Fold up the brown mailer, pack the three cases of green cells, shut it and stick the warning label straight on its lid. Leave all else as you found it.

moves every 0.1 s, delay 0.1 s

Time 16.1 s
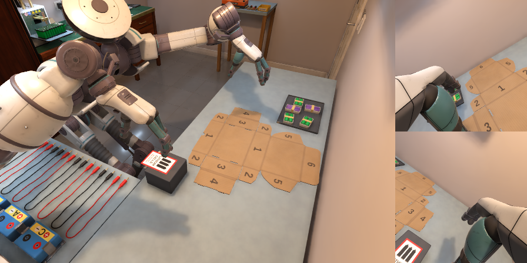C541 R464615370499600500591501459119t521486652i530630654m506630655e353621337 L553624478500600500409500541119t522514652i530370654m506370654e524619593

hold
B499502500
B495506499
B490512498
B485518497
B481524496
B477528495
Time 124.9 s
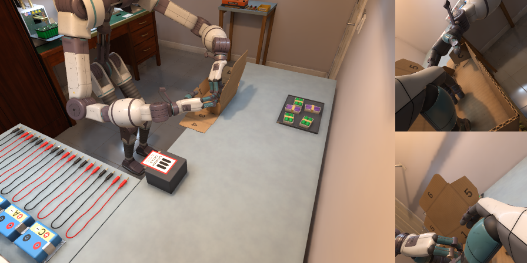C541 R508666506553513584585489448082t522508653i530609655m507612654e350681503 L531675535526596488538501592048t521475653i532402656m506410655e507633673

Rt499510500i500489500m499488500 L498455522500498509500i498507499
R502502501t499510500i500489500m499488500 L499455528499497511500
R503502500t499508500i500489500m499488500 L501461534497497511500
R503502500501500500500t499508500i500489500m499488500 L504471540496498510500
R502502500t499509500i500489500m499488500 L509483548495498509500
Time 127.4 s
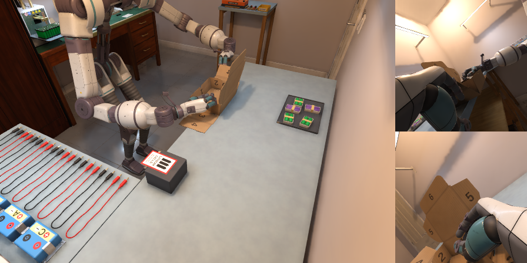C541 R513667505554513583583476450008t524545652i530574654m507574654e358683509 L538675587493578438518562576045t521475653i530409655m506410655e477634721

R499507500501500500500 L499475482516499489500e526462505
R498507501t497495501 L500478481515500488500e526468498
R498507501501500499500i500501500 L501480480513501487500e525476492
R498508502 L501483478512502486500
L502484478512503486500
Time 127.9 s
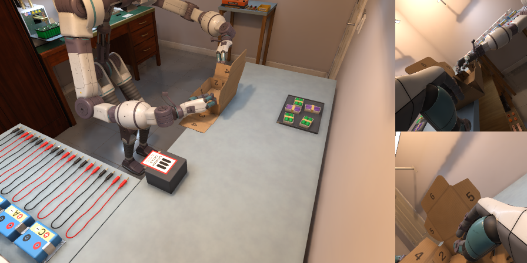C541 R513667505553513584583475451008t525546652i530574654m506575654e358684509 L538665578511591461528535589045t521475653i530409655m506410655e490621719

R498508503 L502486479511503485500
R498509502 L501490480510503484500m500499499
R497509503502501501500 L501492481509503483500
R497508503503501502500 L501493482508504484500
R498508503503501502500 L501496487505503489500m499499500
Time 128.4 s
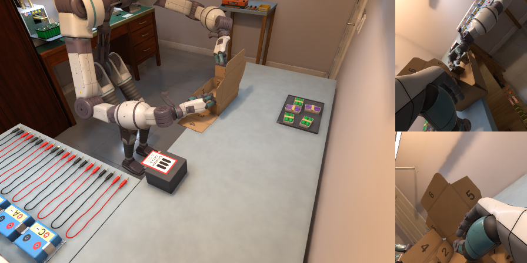C541 R511667505553514584584476451008t526546652i530575654m506575654e356683508 L540659569536590476539509592045t521475653i530409655m506409654e498619709

R499508502
L501500499500500499500
hold
hold
Lm501500501
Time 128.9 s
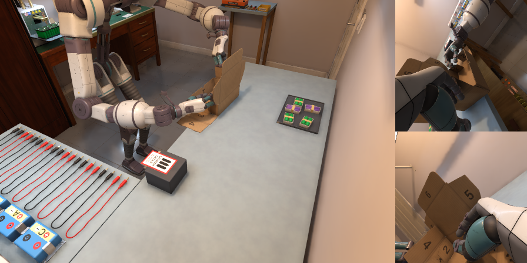C541 R511667506553514584584478450008t526546652i530575654m506575654e355683508 L540658567542588478541504591045t521475653i530409655m505409654e499620708

Ri500495500m499499500
R501508501t496501499i500490498m499497499
R503508500t497510496i500485496m500494498
R504508499t498518493i500482494m500492497
R504507499t498515494
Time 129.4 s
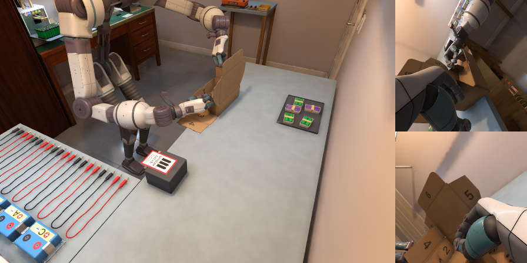C541 R512668505553514584584478450000t525551650i530566653m507570653e356683508 L540658567542588478541504591045t521475653i530409655m506409655e499620708

R504506499t499515494m500495498
Ri498486494m499496499
Rt499515494
Rt500516494i499485494m499497500
Rt500516494
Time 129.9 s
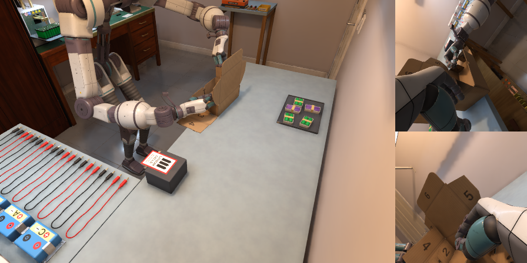C541 R513668505554513583583477450000t524552650i529565654m506566651e357684509 L540658567542588478541504591045t521475653i530409655m506409655e499620708

Ri500484494 Lm500501499
Rt500516493m500497499
Rt500517493i498483493
Rm500496499
R501506499501500500500 Lm500499500
R502505499500500498500
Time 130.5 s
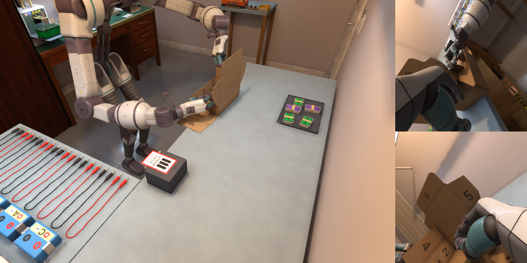C541 R513668505554513583583476450000t524552651i531565654m507564652e357684509 L540658567542588478541504591045t521475653i530409655m506410654e499620708

R502505499499500496500t500518493
R502505499498500495500
R502504499498500495500i497483493 Lm499499501
R503503499498500496500
R502503499499500497500m500498500
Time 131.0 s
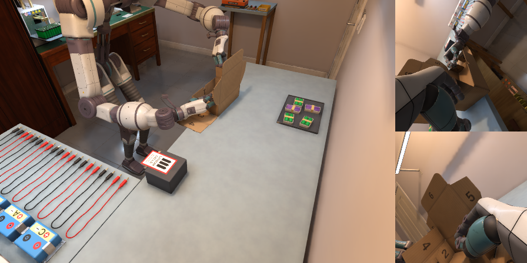C541 R513668504555513583581467452000t523553651i528566655m507562651e360685513 L540658567542588478541504591045t521475653i530409655m505409655e499620708

Rt501518492
hold
Rt502519492 Lm501500500
hold
L503500492500502498500
L507499482499505495500
L509498474499507493500
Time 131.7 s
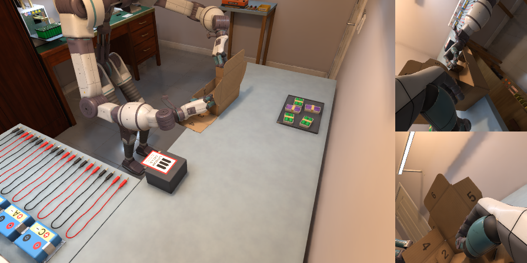C541 R514668504555513583581465452000t523553651i527566655m507562652e361685514 L541657565543587477543503590045t521475653i530409655m506409655e500621705

L510498472499508493500m500500499
L507500472497507491500
L503503473495506490500
L499510474494505488500
L498515475493503487500i500497500
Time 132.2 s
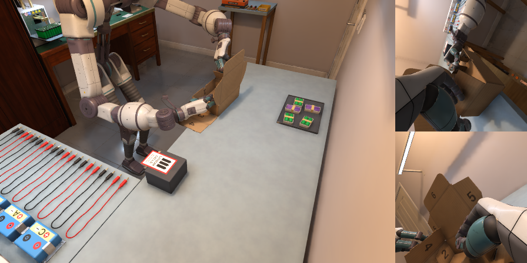C541 R514668504555513583581465452000t523553651i527566655m507562652e361685514 L545657551552579466554501584043t521475653i530413654m506409654e502626696

L497521478493502486500i501495501
L499523481495501486500
L501525485500501485500i501492501
L503526488505501484500
L504524491510500485500i501495501
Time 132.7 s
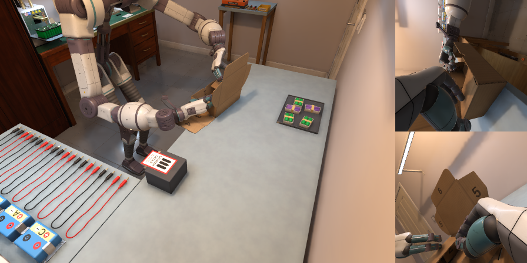C541 R513668504555513583581466452000t523553651i527566655m507561652e361685514 L545665541568561459556493582045t521475653i530409655m506409654e499636691

L504521492514500486500
L504517494516500487500i501500500
L504516494517500488500i501502500
L503511496513499492500
L501506498i500503500
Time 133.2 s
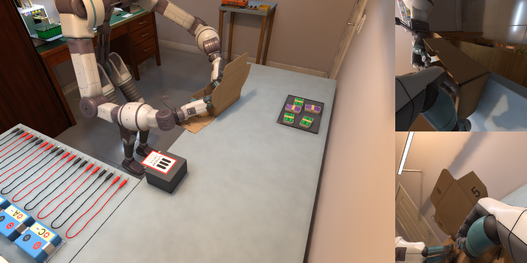C541 R514668504555513583581466452000t523553651i527566655m507561652e361685514 L547674538581552472552460576047t521475653i530406655m506409654e501639680

hold
L501501501i500503499
Lt500499500i500502499
L502501496500502500500t500496500m500503501
L502501491500504500500t500495500i499500500m500504501
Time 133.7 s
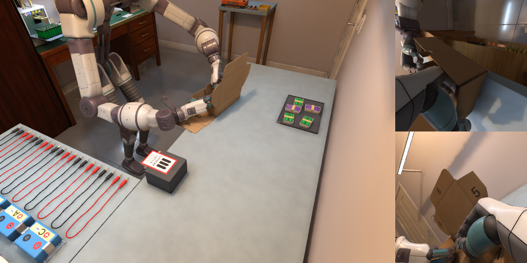C541 R514668504555513583581466452000t523553651i527566655m507561652e361685514 L548675538582552474551458575046t521475653i530408654m506409654e501639679

L502502488500506500500t500495500i500499500m500504500
L502503487500506500500t500496500m500506500
L503502491500505500500t500500499m500506500
L502502496
L501502500t500499500m500505500
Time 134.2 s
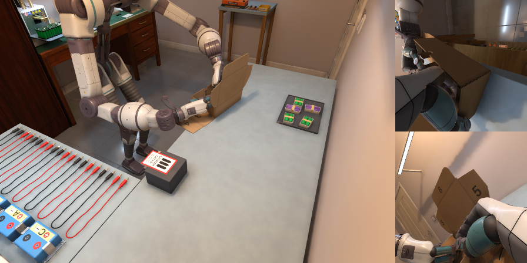C541 R514669504555513583581466452000t523553651i527566655m507561652e361685514 L549675533579552467557458571040t522473653i530407654m506417655e503637676

L501502502t500501500i500499500m500506499
L502502503
L503502503m500505500
Lm500504500
L503501502m500504500
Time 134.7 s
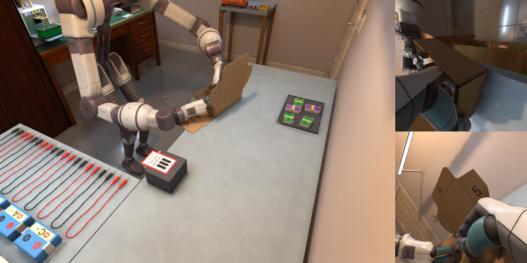C541 R514669504555513583581466452000t522553651i527566655m507561652e361685514 L549676533579552467557458571038t521474653i530406654m506424654e503637677

L503501503t500498500m499500500
L503501503t500493499i500503500m500501499
L502501502
Li500504500m500503499
Lt500497500
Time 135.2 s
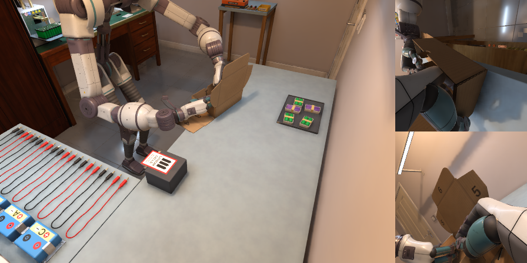C541 R514669504555513583581466452000t522553651i527566655m507561652e361685514 L550676534579552467557458570032t521468652i530407654m506425654e503637678

Lt500497500i500504500m500503500
Lt500495499i500505499m500503499
Lt501494499i500505499m500504499
Lt501492499i500505500m500505499
Li500505500
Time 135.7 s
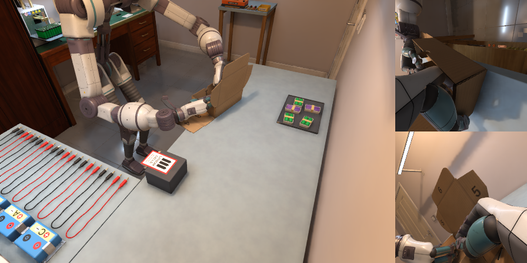C541 R514669504555513583581466452000t522553651i527566655m507561652e361685514 L550676534579552467557458570026t522466652i530411654m505427654e503637678

Lt500491498i500505499m501505498
Lt500489498i500506499m501506498
Lt500488497
Lt501488497m500506498
Lt501486496i500505499m500507497
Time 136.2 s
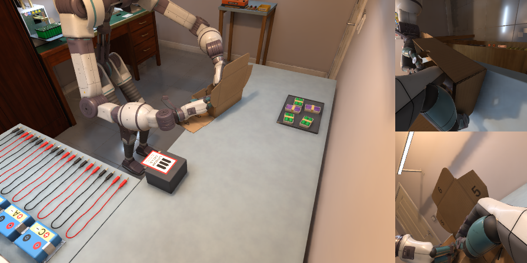C541 R514669504555513583581466452000t522553651i527566655m507561652e361685514 L550676535579552467557458570021t522464652i530416654m506429654e503637678

Lt501485496m500508497
Lt501484496i500506499
hold
Lt501482495i500507499m501508497
Lt501481495m501509497
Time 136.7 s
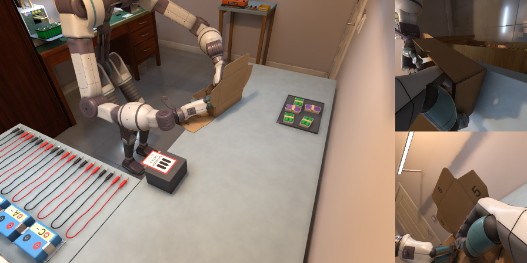C541 R514669504555513583581466452000t522553651i527566655m507561652e361685514 L550676535579552467557458570019t522464652i530417654m505430654e503637678

Lt501480494i500508498m501510496
L500501500499499501500t501479494
L501501500495499504500
L501501501492500507500t502477493i500507498m501511495
L501501501490500509500m501512495
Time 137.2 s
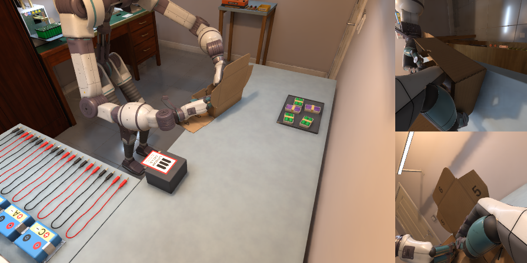C541 R514669504555513583581466452000t522553651i527566655m507561652e361685514 L550675535577553465558463572013t521461652i530422653m505432655e503637680

L501501501489500509500t503477492i500506498m501513494
L501502501488500509500t504478493i500505499m501514494
L501502501489500509500t504478493
L501502501489500509500t505479493m501515493
L502502501490500508500
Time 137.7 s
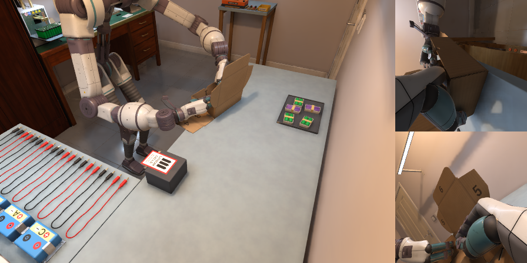C541 R514669504555513583581466452000t522553651i527566655m507561652e361685514 L551675535568557454563487577007t518457651i530427652m505432656e501636686

L502502500493500505500t507480494i500506498m502516493
hold
Lm502517492
hold
L500503500500499500500
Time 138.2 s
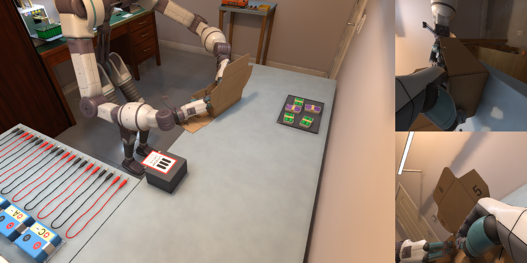C541 R513669504555513583581466452000t522553651i527566655m507561652e361685514 L551675535565557450563496577004t519456651i530430651m508431656e500636688

R502501501500498500500t502518493 L498503503500497501500
R503501501500495500500 L496503507500495501500t507482494i500502499m499518491
R504501502500493500500t502517493 L494503510500493501500
R504501503501493500500i502483493 L494503512500492500500e487509510
R505500503501492500500 L494502513500491500500e486511510
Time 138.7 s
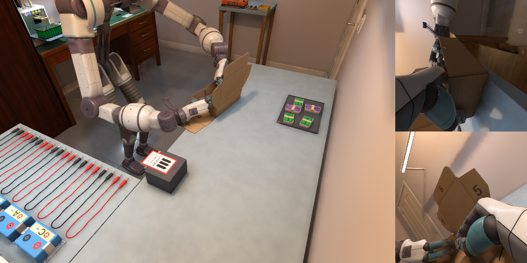C541 R514669505548513587584466458000t522553651i528566655m507561652e365684511 L549676539568558455557496582004t518456652i530431651m503432656e497639691

R505500503500492500500 L493501514500491500500t509482494i500502500
R504501503500492500500t501517493 L493501512499492500500
R503500503500493500500 L494501511499492500500
R503501503501494500500 L495501509499493500500
R503501502500496500500 L496501507499495500500
